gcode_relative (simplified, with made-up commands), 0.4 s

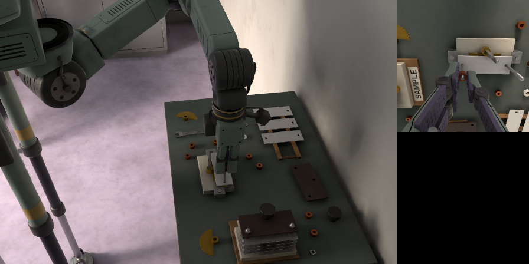R 528 -267 867, 0 0 -100, 24 97 0, 11. Base. Camera 260 -808 1528, 26 68 -69, 93 -36 -1

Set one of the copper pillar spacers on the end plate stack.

G91 G1 X-0.3 Y0.4 Z-10.0 A0.0 B0.0 C0.0 S8.5
